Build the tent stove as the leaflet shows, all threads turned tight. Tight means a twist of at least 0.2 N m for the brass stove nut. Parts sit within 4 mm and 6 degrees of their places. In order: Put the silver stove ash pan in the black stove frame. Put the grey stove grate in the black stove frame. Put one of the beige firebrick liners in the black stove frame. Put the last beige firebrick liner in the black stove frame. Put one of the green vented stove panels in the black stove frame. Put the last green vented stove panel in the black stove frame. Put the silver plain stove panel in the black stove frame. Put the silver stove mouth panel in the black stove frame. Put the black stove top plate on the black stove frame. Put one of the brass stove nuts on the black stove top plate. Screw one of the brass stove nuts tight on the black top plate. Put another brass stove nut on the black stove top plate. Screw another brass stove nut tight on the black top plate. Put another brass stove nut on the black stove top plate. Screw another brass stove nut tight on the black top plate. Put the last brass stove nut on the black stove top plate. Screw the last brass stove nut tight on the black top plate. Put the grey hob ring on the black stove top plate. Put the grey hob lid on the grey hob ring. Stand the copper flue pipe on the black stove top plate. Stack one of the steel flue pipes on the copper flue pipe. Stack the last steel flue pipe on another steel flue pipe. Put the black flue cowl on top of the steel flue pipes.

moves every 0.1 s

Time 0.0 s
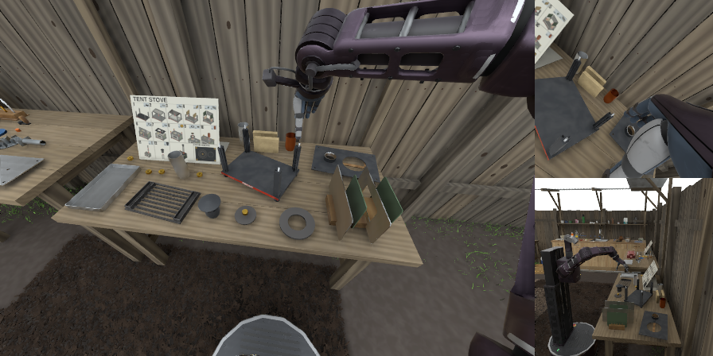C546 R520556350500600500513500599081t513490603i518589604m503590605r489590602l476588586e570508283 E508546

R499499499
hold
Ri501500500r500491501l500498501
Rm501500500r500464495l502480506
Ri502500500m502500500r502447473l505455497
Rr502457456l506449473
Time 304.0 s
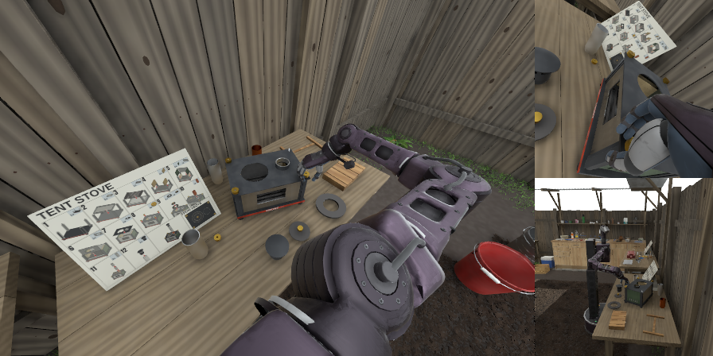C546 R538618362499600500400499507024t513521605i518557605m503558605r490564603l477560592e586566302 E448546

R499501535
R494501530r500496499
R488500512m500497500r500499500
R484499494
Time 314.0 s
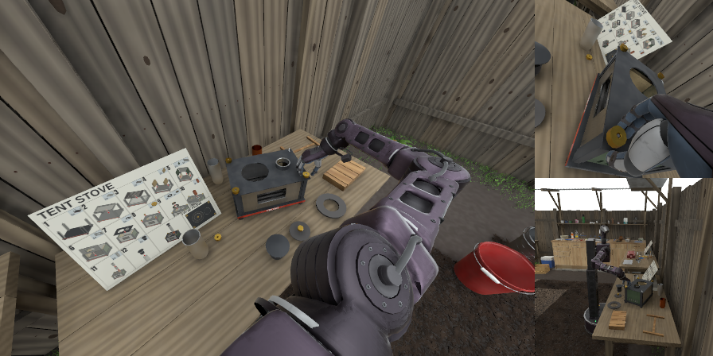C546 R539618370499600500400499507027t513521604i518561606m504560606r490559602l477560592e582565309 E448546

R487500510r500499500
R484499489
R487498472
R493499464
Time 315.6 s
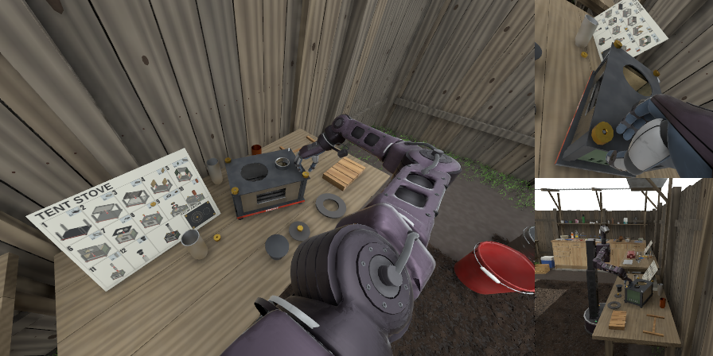C546 R537617374500600500400500508024t513521605i518558605m504557605r490558602l477560592e579563312 E448546

hold
hold
R499502499
R498504498
R492503492
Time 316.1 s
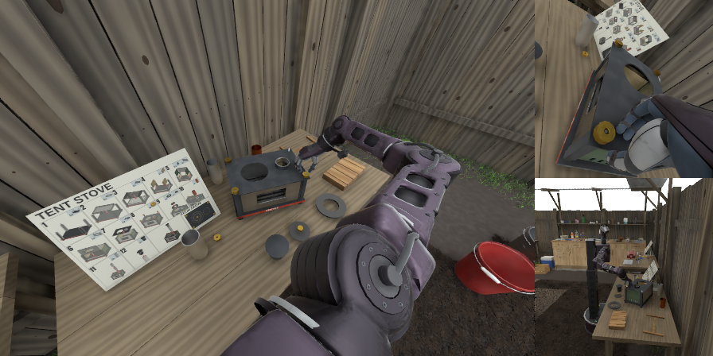C546 R537618373500600500400500508024t513521605i518557605m504557605r490558602l477560592e579564312 E448546

R487501484
R488499472
R494499464
R501499463e517508473
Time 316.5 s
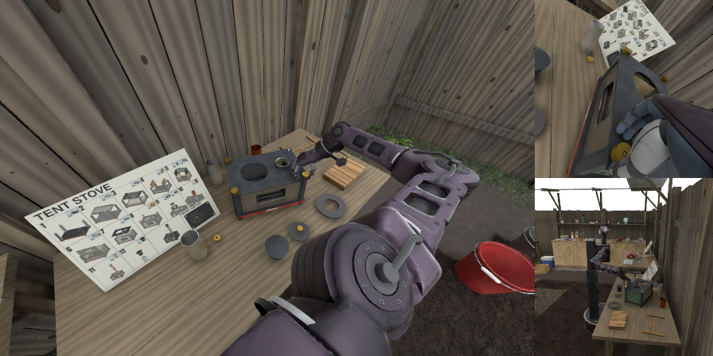C546 R533618363500600500400500508029t508516605i518557605m504557605r490558602l477560592e583565305 E448546

R506498471t511510499e513508477
R512499491t503503499e505506490
R515501510t500501500
R511501527t499499500
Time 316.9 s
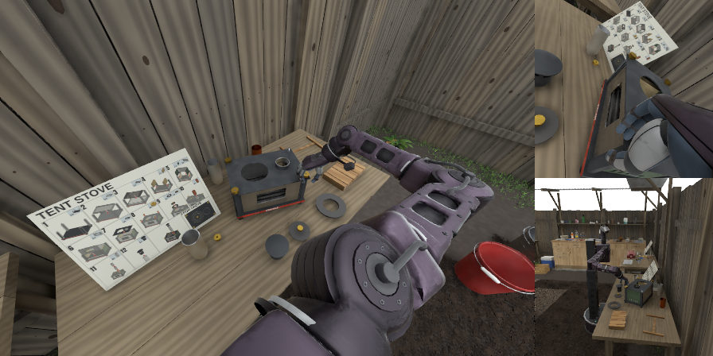C546 R538618360500600500400500508023t514522604i518557605m504557605r490559602l477560592e587567301 E448546

R505500535t499499500
R498500535
R492500528
R487500509
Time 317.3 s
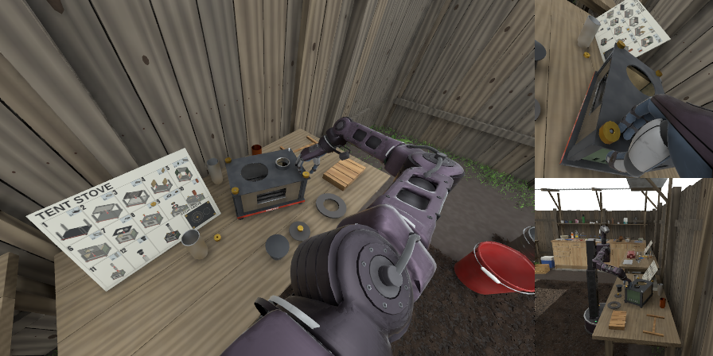C546 R537618372500600499400500508025t513521604i518558605m504558605r490558602l477560592e580564310 E448546

R484499489
R487499472
R493499464
R501499464t508505501
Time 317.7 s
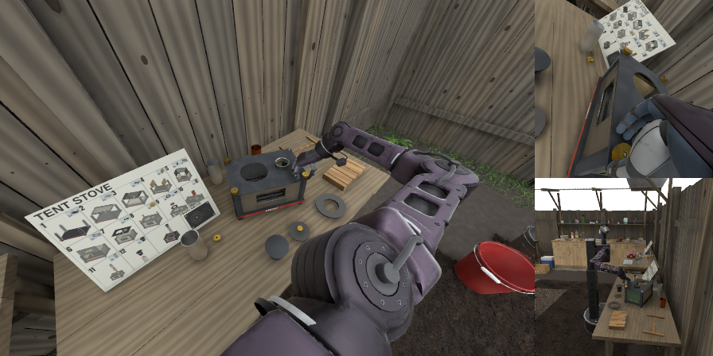C546 R533618363500600500400500508029t510516605i518558605m504557605r490558602l477560592e583565305 E448546

R506498472t509510500e513507477
R512500491t502503500e505506490
R515501510
R511501526t499499500
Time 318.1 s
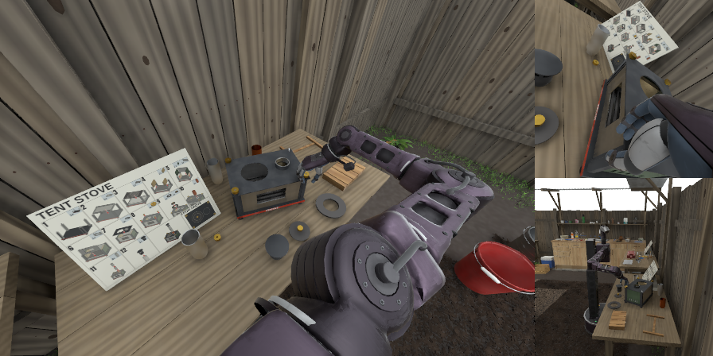C546 R538618361500600500400500507023t514521605i518557605m504557605r491562603l477560592e587567301 E448546

R505500535
R498500535t499500500
R494500529
R494498516
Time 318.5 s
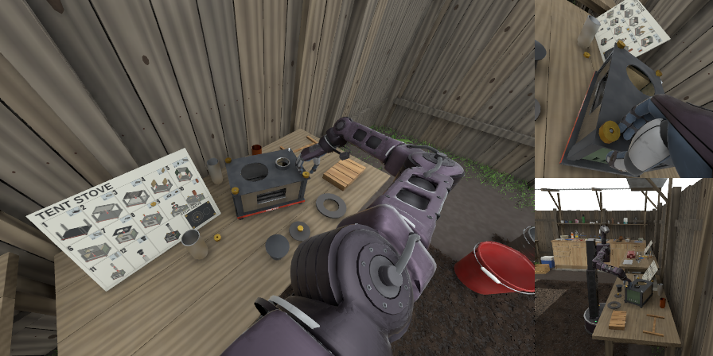C546 R538618372500600500400500508025t513521605i518559605m504558606r490558602l477560592e580564310 E448546

R495494505
hold
hold
hold
hold
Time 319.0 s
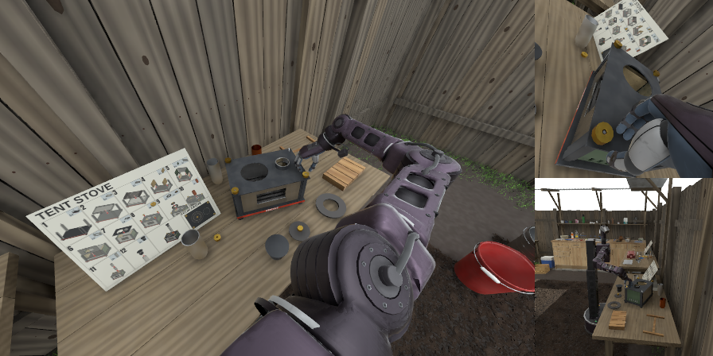C546 R537617373500600500400500508024t513521605i518558605m504557605r490558602l477560592e579564312 E448546

Rt500499500i500502501m500501500
Rt500492501i501509502m500505501r500496498l501499500
Rt500481501i501520501m500516501r501483487l503488496
Rt500474499i502524499m501525500r501477472l506475483
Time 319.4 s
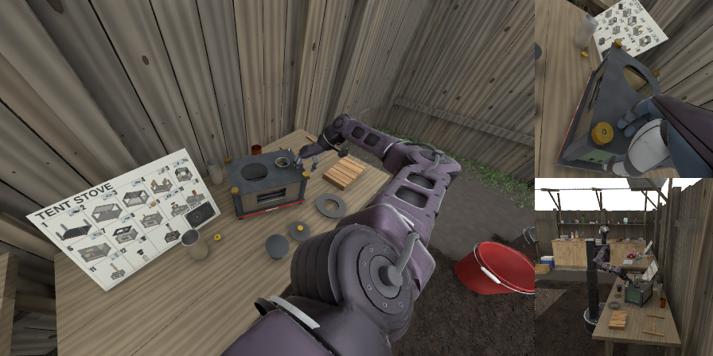C546 R537617373500600500400500508049t512509606i519572607m504568607r490546594l479552589e579564312 E448546

Rt500476497i502521497m502525499r502481462l505475468
Ri501513497m502517498r501494470l503487467
Rt500493499m501508499r500499485
Rr500500496
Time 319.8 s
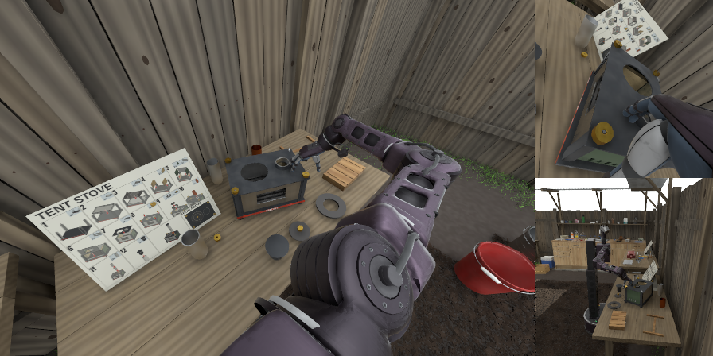C546 R537617373500600500400500508081t512489603i520589604m506589605r491533559l482532554e579564312 E448546

Rr500500498
R499499497t500512501i500489501m500491500r500501497l500500496
R498499492t500514501i500484501m500488500l500500497
R498499487t500512501i500485501m500488500
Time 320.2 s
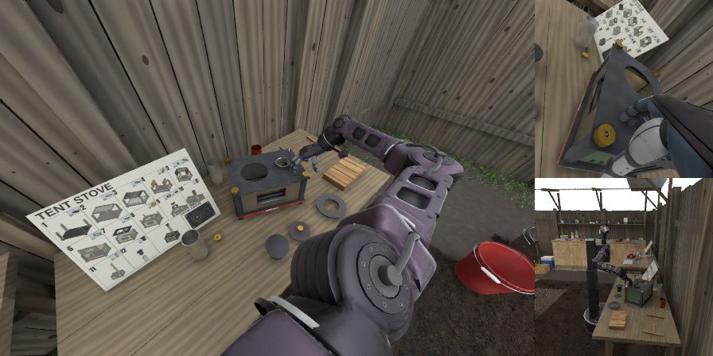C546 R537617372500600500400500508066t512499604i520576605m505580605r491534556l482533551e580564311 E448546

R498499484i500487500m500488500
R498499486t500503499i500489500m500488500
R499500491t500503498i500495500m500489500
Rt500508499i500497500m500495500
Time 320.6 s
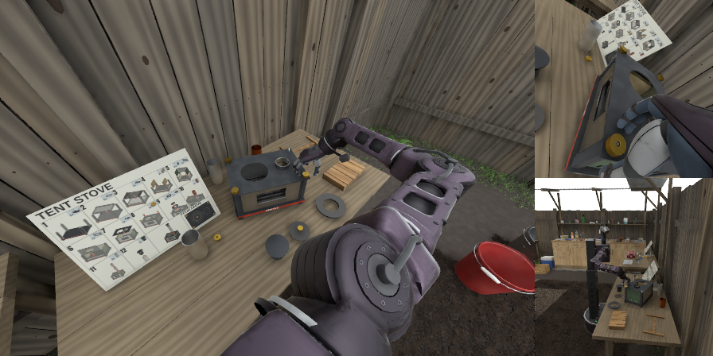C546 R537617368500600500400500508047t512506605i520565605m505566605r491534556l482533550e583565307 E448546

R499500499t500510500m500496500
Rt500503500i500496500m500497499r500500499l501500499
Rt500501500i500499500m500499500r500499500l501500500
Rt500503500i500498500m500498500
Rt500501500i500501500m500500501
Rt500505500i500499500m500498500
Rt500501500i500501500m500501500
R499500500t500501500r500501500
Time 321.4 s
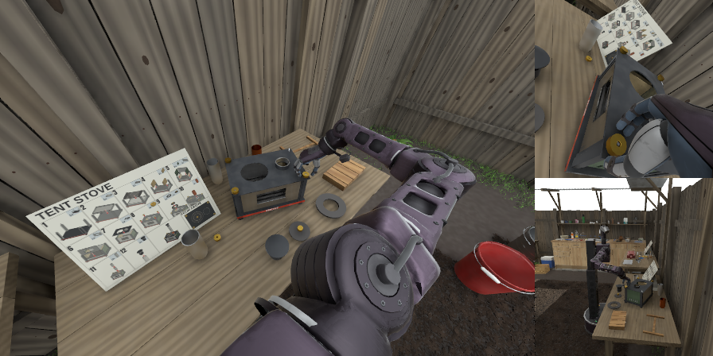C546 R536617367500600500400500508035t513515605i520563605m505562605r491533556l482533550e583565307 E448546

R499502500
R499503499
R499502499
R499501499
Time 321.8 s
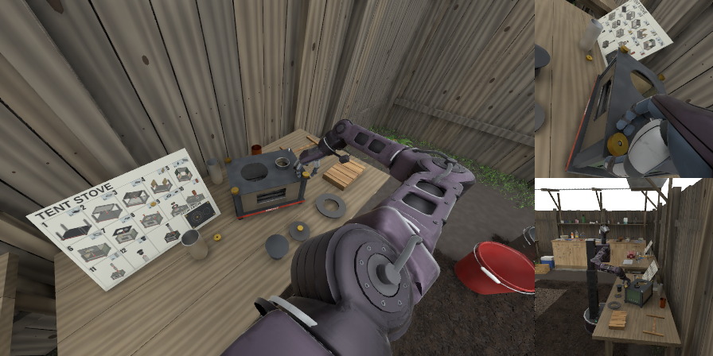C546 R536617367500600500400500508036t513515605i520563605m505564605r491534556l482533550e583565307 E448546

hold
hold
Rt500503500i500498500m500497500
Rt500512500i500488500m500488500
Rt500512500m500488500
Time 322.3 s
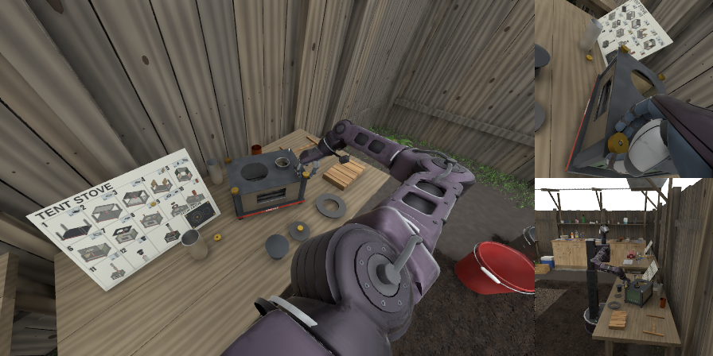C546 R536618367500600500400500508023t512521605i520557606m505557606r491534556l482533550e583565307 E448546

Rt500507499i500497499m500497499l500500499
Rt502521493i499493497m499492496r500500498l500500498
Rt504535483i498485494m499485492
Rt506539477i497481492m499481490r500500497l501500498
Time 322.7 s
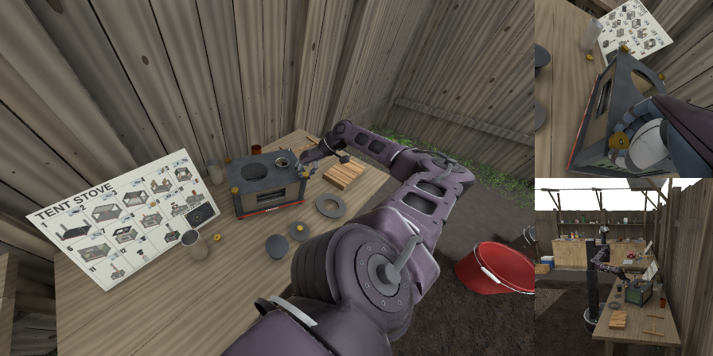C546 R537618367500600500400500508017t512525604i521554605m505555605r492534554l482533549e582565307 E448546

Rt506538478l501500498
Rt506539477i496479491m499479489r500500498
R497498500500504500500m500479490r500500498l500500498
R497499500500509500500t506538478m499480490r500500498l500500498
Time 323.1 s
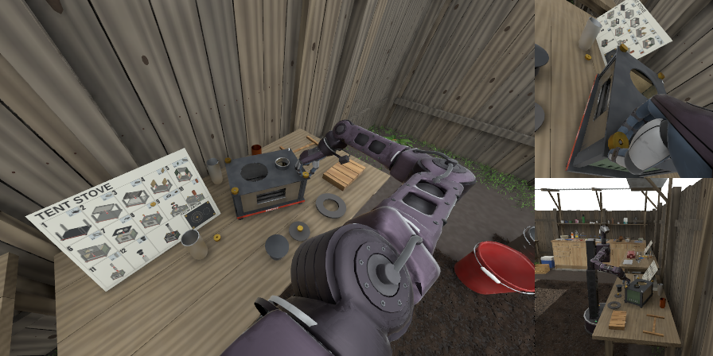C546 R537618367500600500401500511017t512524604i514554604m505553604r492534551l482533546e583565307 E448546

R498499499500512500500i502480492m499482491r500500498
R498499500500513500500t506538479m500484492r500500498l500501498e505503491
R498499499500514500500t506537480i503482493r500500498
R498499499500514500500t506536482i502483494m498484493r500501498
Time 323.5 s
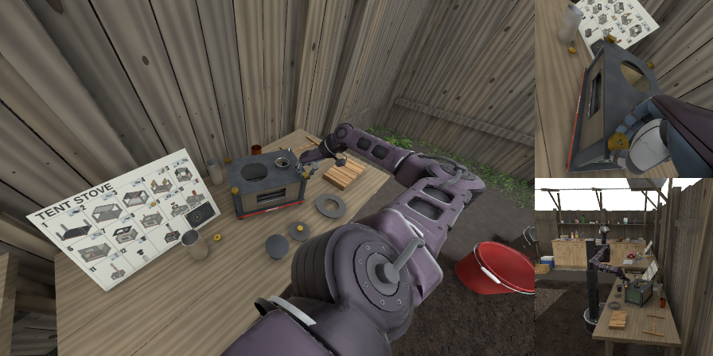C546 R536618367500600500403500526017t510524604i517553604m506553604r492534549l482534544e585566303 E448546

R498499499500514500500t507535483i500484494m499485493l500501499
R498499499500513500500t508533484i497486495m499486494r500501499
R498499498500510500500t508531486i497488496m498487494r500501499l500501499
R498499499t509529487
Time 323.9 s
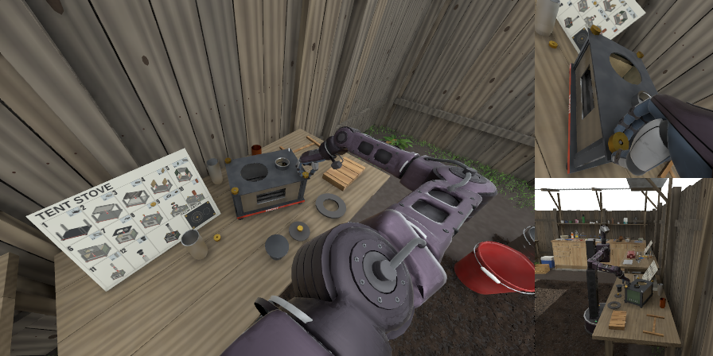C546 R536618367500600500410500543016t507525604i520553605m504554605r492535548l482535543e587565301 E448546

Rt510528488i499488496m499488495
Rr499501499
hold
hold
R498499499500508499500t510527489
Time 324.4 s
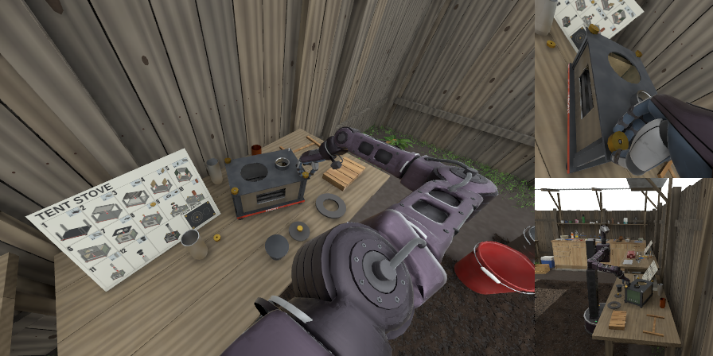C546 R536618368499600500410500543016t508525604i521553605m504553605r491536547l482535543e587565300 E448546

R498499499500514500500
R498498499500512500500t511527489
Ri497489496
Rt513527489
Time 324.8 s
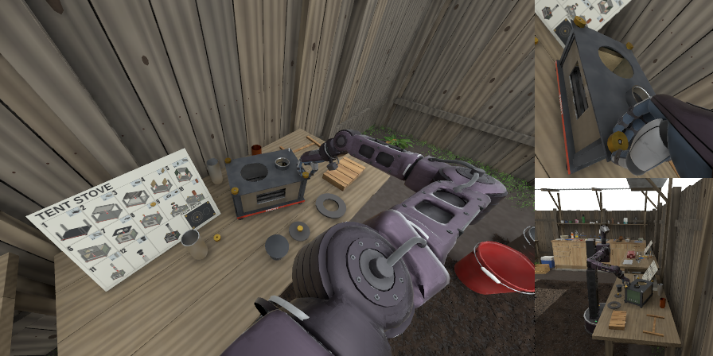C546 R536618368500600500416500555016t508525604i521553605m504553605r491536547l482535543e588564299 E448546

Rm500489495
hold
hold
R498499499500509499500t513528488i497488496
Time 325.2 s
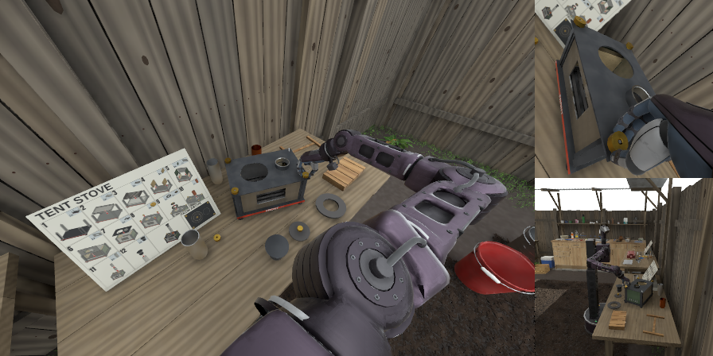C546 R537618368500600500416500555016t509525604i521553605m504553605r491536547l482535543e588564299 E448546

R498499499500515499500e503498495
R498499499500513500500
Rt514528487i497487495m501488495
hold
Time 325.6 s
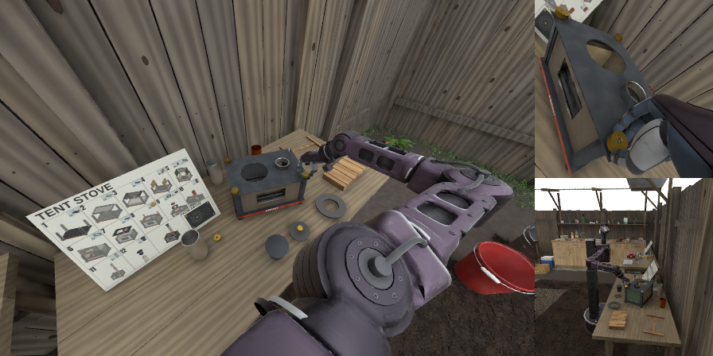C546 R537618368500600500425500566016t509525604i521553605m504553605r491536547l482535543e589563297 E448546

hold
R498499499500509499500
R498499498500515499500
R497499498500513500500t514529487i497485495
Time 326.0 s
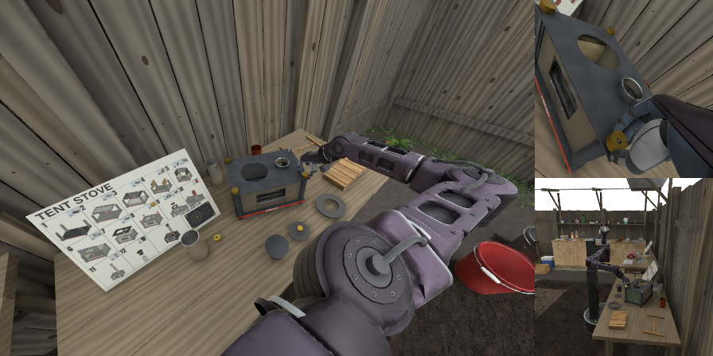C546 R537618368500600500433500574016t509525604i521554605m506553605r491536547l482535543e589562297 E448546

hold
hold
hold
R497499498500508500500t516527488i496485494m499490495
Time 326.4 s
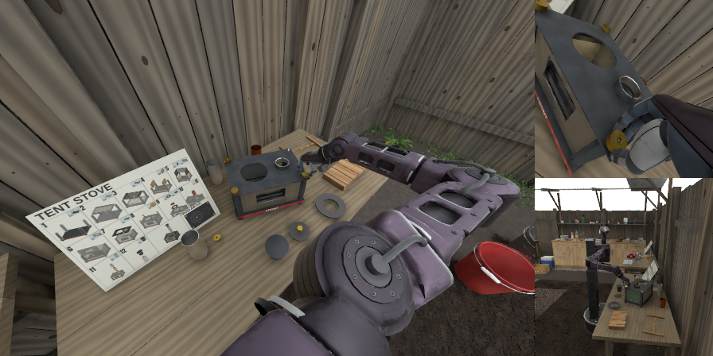C546 R537618368500600500434500575015t509525604i522554605m506553605r491536547l482535543e589562296 E448546

R497499499500514500500
R496499499500512500500t516526489m499491496
hold
Rt516527488i496484494
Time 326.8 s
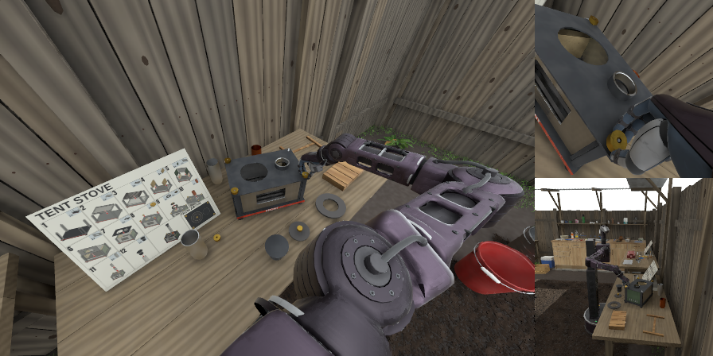C546 R537618368499600500445499583015t509525604i521554605m504551604r491536547l482535543e589561296 E448546

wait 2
R497498499t509515496i498492498m500496499
Rt501500500i501500500m500499500
R497497499t500498500i500502500m500502500
R497498499t501496500i500504500m500504500
Rt503491500i500509500m500510500r500500501l500500501
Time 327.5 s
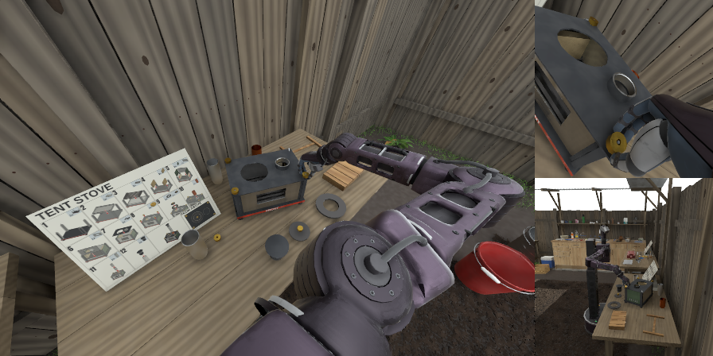C546 R537617368499600500445499583021t508521604i521556605m504554604r491536547l482535543e590561296 E448546

Rt504492500i499506500m501511500r501497503l501498502
Rt503495500m501507500r500498505l500498504
Rt502500500m501502501r500499503l500499503
Ri499500500r500500502l500500502
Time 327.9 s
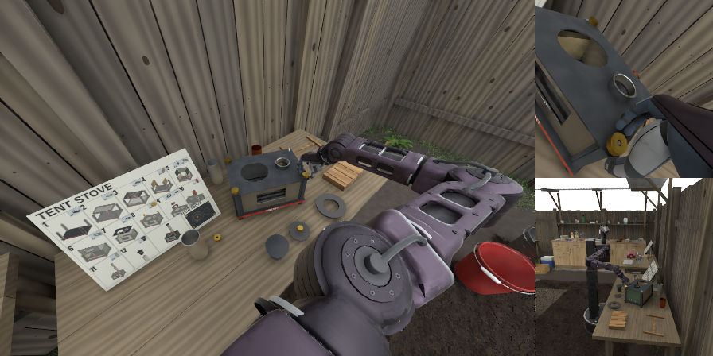C546 R537617368499600500445500583036t512515604i521562605m505564605r491534551l481533546e590561296 E448546

Rr500500502l500501503
hold
Rr500500502l501500501
Rr500500502l501500501
hold
Rr500500502l500499501
Rr500500501
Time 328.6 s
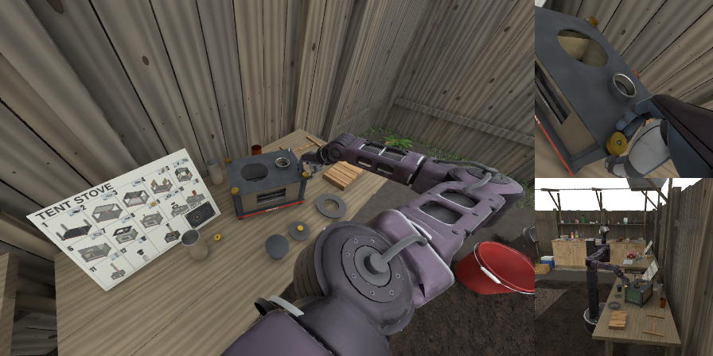C546 R537617368499600500445500583034t512516604i520562605m505563606r492534555l482533550e590561296 E448546

hold
R499500499500495499500t500499500i500501500m500501500
R499500499500487499500
R499500499500480500500e498503503
R499500500500476500500
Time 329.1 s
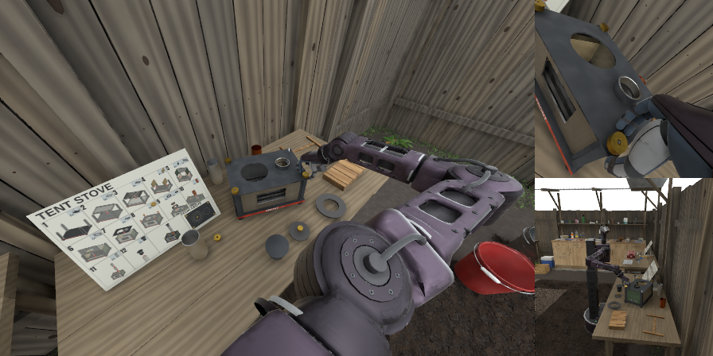C546 R537618368500600500434500575036t512515604i520563605m505564606r492534555l482533550e590561297 E448546

R498500500500474500500
R498500499500473499500
R499500499500474499500
R499500499500477500500
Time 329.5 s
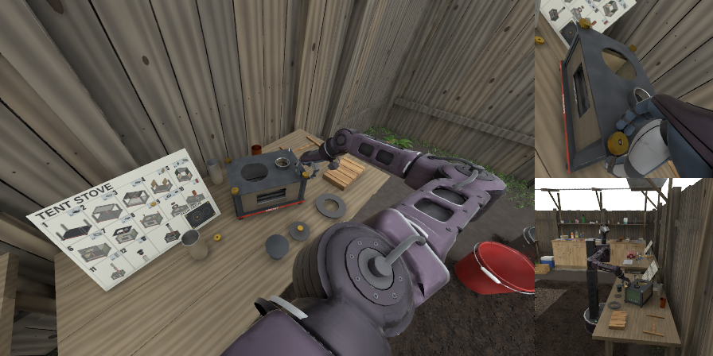C546 R537618368501600500412500547036t512515604i520563605m505564606r492534555l482533550e587563300 E448546

R499499500500483500500
R499499500500491500500
hold
hold
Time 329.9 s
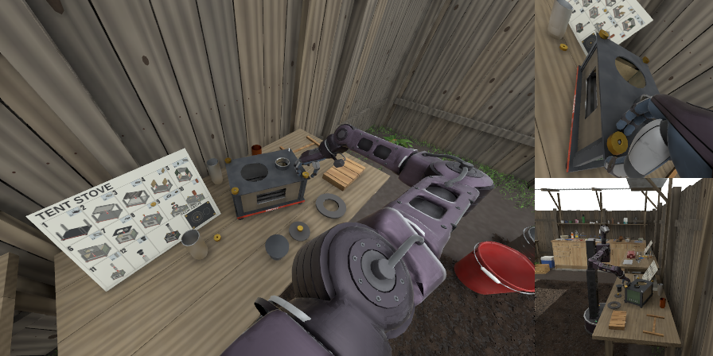C546 R537618368500600500406500533036t512515604i520563605m505564606r492534555l482533550e586564303 E448546

R499500499500500500500
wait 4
Rt501512500i500488500m500487500
hold
Rt500511500i500492500m500492499
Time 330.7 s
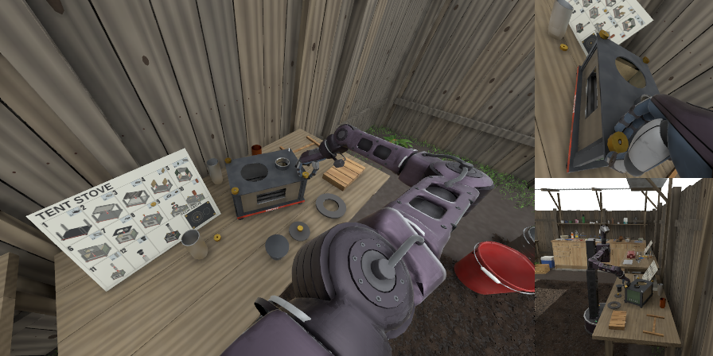C546 R537618368500600500406500533025t513520604i520557606m505558606r492534555l482533550e586564303 E448546

Rt501510497i499495498m500495497r500500499
Rt503526489i498487495m500488493r500500498l501500498
Rt505538479i497480491m499481490r500500497
Rt505538478i497479491
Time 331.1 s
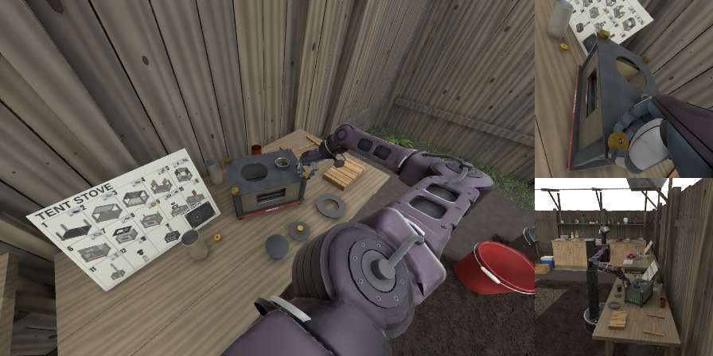C546 R537618368500600500406500533015t513526604i521554605m503553604r492534553l482533548e586564303 E448546

Rt506539478i496478491m500480490r500500498l501500498
R498499500500503500500r500500498
R497499500500507500500t506535480i492482492m503482491r500500498l500500498
R497498500500511499500t505532484i491486494m505485493r500500498l500500498e503500495
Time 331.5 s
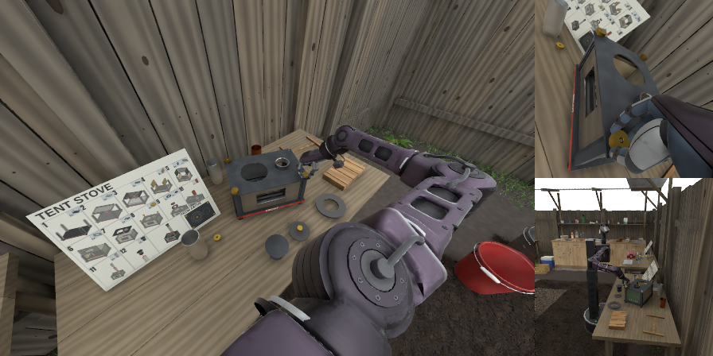C546 R537618367500600500408500539013t512527604i523552605m502553605r492533551l482533546e586564302 E448546

R497499501500513499500t505527487i493487494m504487494r500500498
R498499501500514500500t505525489i495486494m501487494r500500498l500501498
R498499500500514500500t505522492i495489496m500489496r500501498
R499499500500515500500t506519493i495490496m500491496
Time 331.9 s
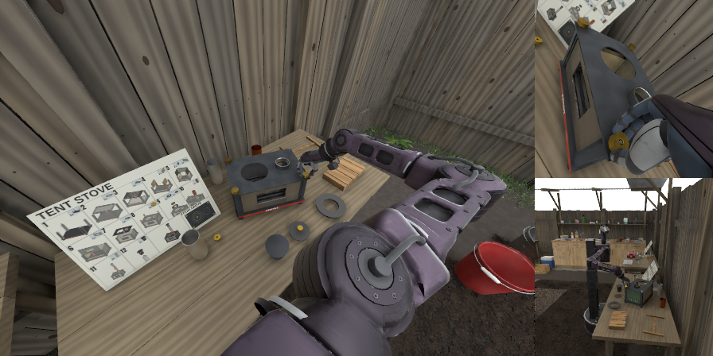C546 R537618368501600499416501554016t509525604i522552605m505554605r492534548l482534544e588563300 E448546

R499499501500514500500l500501499
R499500500500511500500t508519493i497489496r500501499
R498499499501506500500t509525490i498486495m500489495
Rt509530486i497484494m499486494
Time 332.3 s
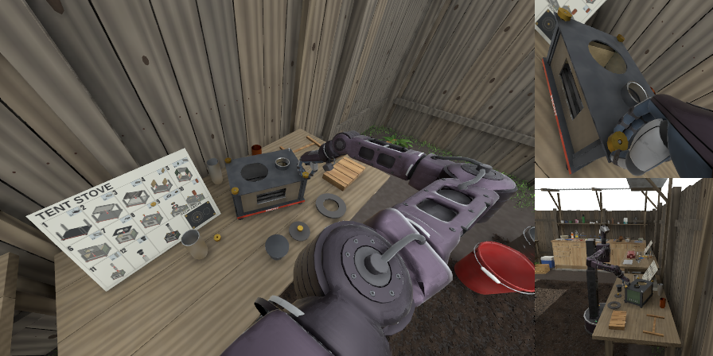C546 R537618368500600500424500565016t509524604i520553605m506553605r492535548l482535543e589561298 E448546

Rt510533484i497483493m499485493r499501499
hold
R499499500t512533484
Rt512532484i497483493r500501500
R499499499500502499500t512531486m500486494
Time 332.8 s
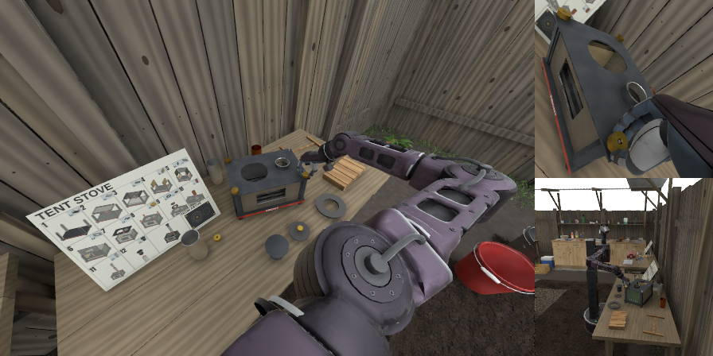C546 R537618368500600500424500564015t509525604i521553605m505553605r491536547l482535543e589561298 E448546

R499499499499508499500t511530486i496484494m500487494
R499499499499514500500t511529487
R498499498500512500500t512528487m499488494
Rt513528488i498485495m499488495
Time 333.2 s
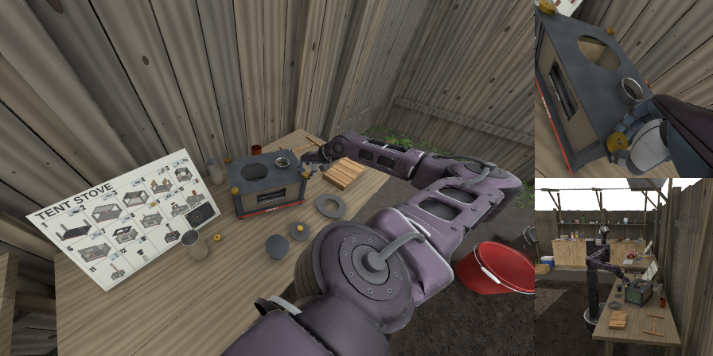C546 R537618368500600499432501574016t508525604i519554605m506554605r491536547l482535543e589560297 E448546

R499499499
R499499499500501500500
Rt515527488
Rt515526489m498488495
Ri497486495
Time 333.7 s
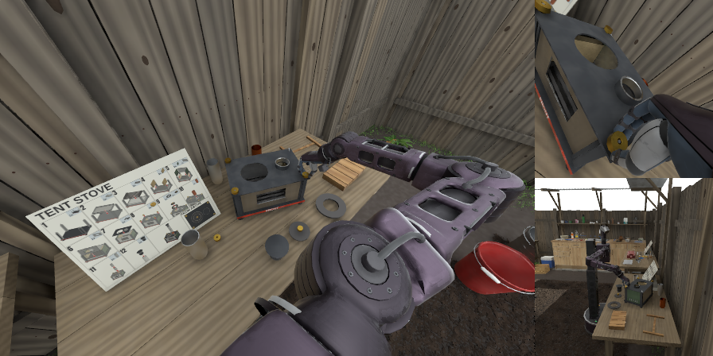C546 R537618368500600500433500574016t509525604i520554605m506554605r491536547l482535543e589559297 E448546

R498500499500505499500t515525490
R498500499500512499500m499489495e501501498
R498499499500514500500
R499499499500510500500
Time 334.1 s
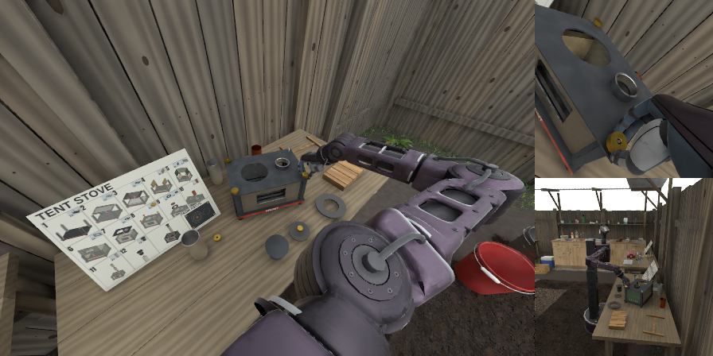C546 R537618368500600500443500582016t509525604i519554606m505552605r491536547l482535543e589560297 E448546

Rt516526489
Rt516527488i498484494m500491496
hold
Rt514526488i498481493m500496499
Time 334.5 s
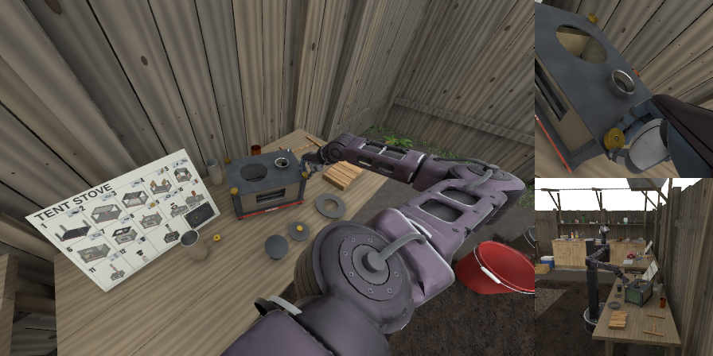C546 R537618368500600500445500583013t512526604i520556606m505549603r491536547l482535543e589560296 E448546

R494499496
hold
hold
R494499496499508500500t513524489i499481493m500497499
R494499496499514500500
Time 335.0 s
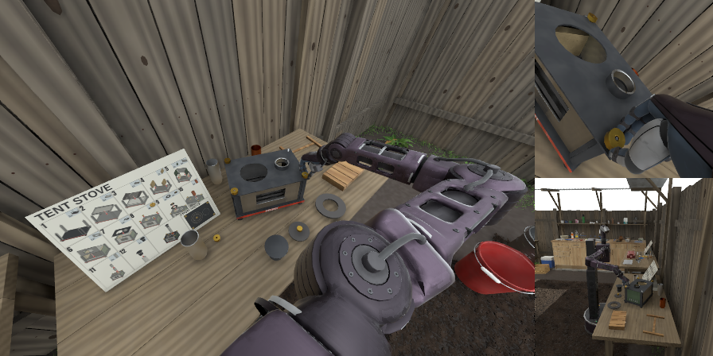C546 R537618368500600500445500584013t512526604i519556606m505549604r491536547l482535543e589560296 E448546

R494499496500512500500
hold
Rt513522491m500498499
hold
Rt513520491i496482493
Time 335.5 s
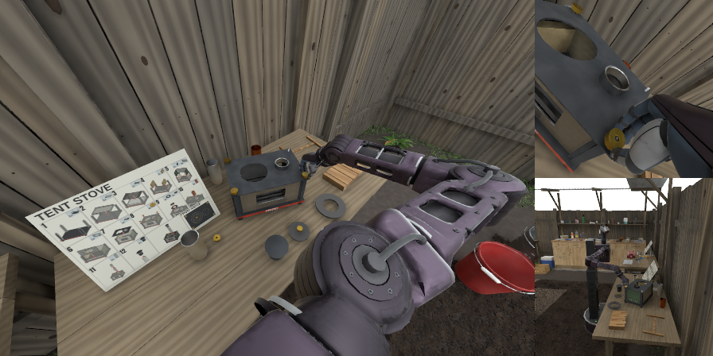C546 R537618368501600500457500590013t510527603i521556606m505550604r491536547l482535543e589560296 E448546

R494499497t513520492
hold
R494499497499504500500t514522491m500497499
R494499497499512500500t515523490
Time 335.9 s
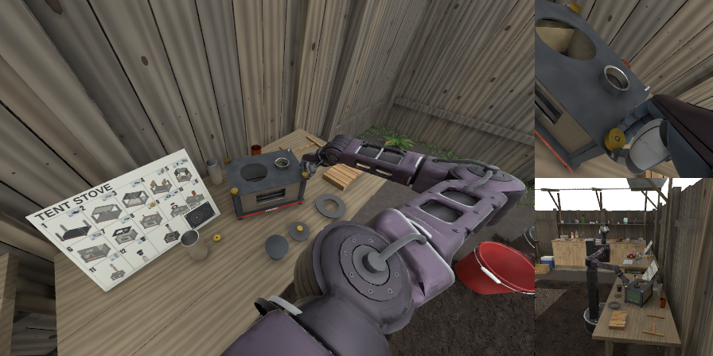C546 R537618368501600500458500591013t510527603i518556606m504550604r491536547l482535543e589560296 E448546

R494499496499514500500i499481493
R494499497500509500500m500496499
hold
hold
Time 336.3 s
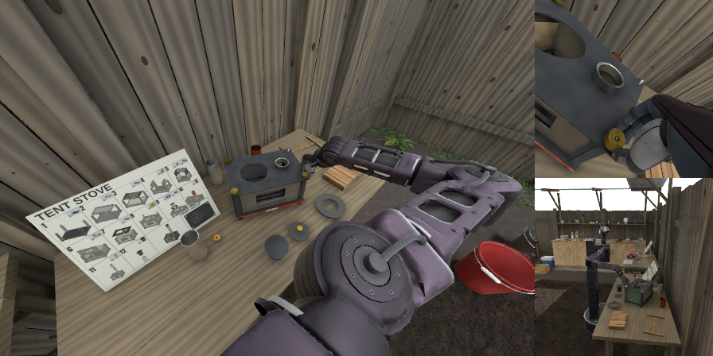C546 R537618367501600500470500595012t509528603i520556606m504550605r491536547l482535543e589561296 E448546

Rt515520492i498483494m500497499
Rt514519492i498484494m500498499
Rt514518493
Rt511513495i498488496m500499499
R494498497t504505499i499496499m500499500
Rt500499500i500501500m500501500
Rt501497500i500503500m500503500
R495498498t502495500i500504500m500504500
